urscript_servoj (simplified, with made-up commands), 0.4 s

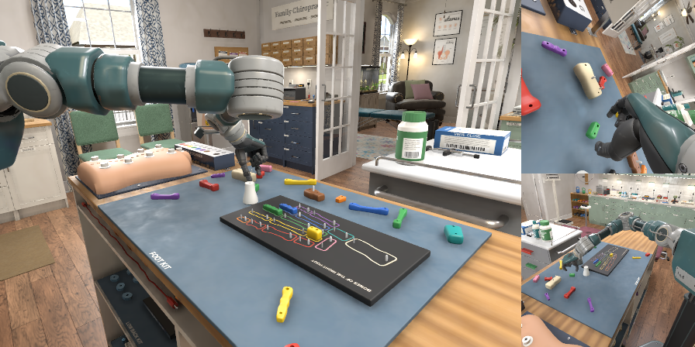R joints 18 86 -34 110 41 -64 54, 463 -484 64, -11 -24 -96, 92 -39 0, 33, tips 15 14 125, 15 80 125, 7 44 74, -10 40 66, -21 39 60. Torso joints 722. Base. Camera -478 -523 362, 95 2 -30, 1 -100 -4
servoj([0.3164, 1.5078, -0.5912, 1.9120, 0.7200, -1.1092, 0.9468])
rq_move(167)
set_thumb([0.015, 0.014, 0.125])
set_index([0.015, 0.080, 0.125])
set_middle([0.007, 0.044, 0.074])
set_ring([-0.010, 0.040, 0.066])
set_little([-0.021, 0.039, 0.060])
set_torso([0.722])
set_base([0.000, 0.000, 0.0000])

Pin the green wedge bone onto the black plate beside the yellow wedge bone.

servoj([0.3108, 1.5066, -0.5950, 1.9114, 0.7129, -1.1030, 0.9535])
rq_move(170)
set_thumb([0.015, 0.016, 0.125])
set_index([0.015, 0.077, 0.125])
set_base([0.000, 0.000, 0.0004])
